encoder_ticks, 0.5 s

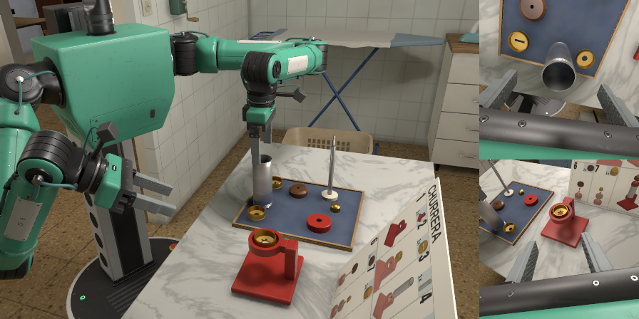R joints 37 25 -6 113 72 -90 159, 613 -177 234, 41 75 -53, 88 -48 0, 59. L joints 88 43 -79 116 -88 99 104, 509 169 177, 0 1 -100, 52 -85 0, 110. Torso joints 575. Base. Camera 1165 -476 633, -67 58 -47, 67 74 -3
2473,2335,1978,3329,2872,1018,3853,59,3047,2540,1149,3362,1051,3179,3229,110,575,0,0,2048

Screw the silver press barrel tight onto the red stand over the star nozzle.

2472,2335,1979,3329,2871,1019,3851,59,3006,2543,1127,3371,1002,3146,3231,36,575,0,0,2048
